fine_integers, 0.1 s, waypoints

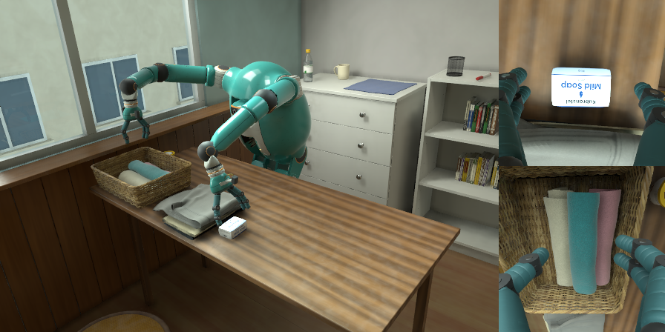R 611 -216 968, 3 -1 -100, -99 -10 -3, 77, tips 0 -48 145, 12 46 147, -12 46 147. L 621 456 838, -5 39 -92, 99 15 0, 124, tips 0 71 146, 12 -70 147, -12 -70 147. Base. Camera 1388 1433 1557, -61 -69 -40, -73 68 -6
61082,-21635,96822,-23168,21011,-360,7670,0,-4762,14538,1152,4619,14681,-1151,4617,14685,62139,45554,83787,-18398,-21344,-3775,12431,0,7140,14564,1151,-7010,14692,-1152,-6992,14693,0,0,0

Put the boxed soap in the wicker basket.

61083,-21625,96824,-23169,21011,-360,7704,0,-4771,14533,1152,4633,14675,-1151,4600,14697,62310,45305,80898,-18991,-20912,-3846,12447,0,7011,14562,1152,-7002,14699,-1151,-6984,14700,-32,35,2
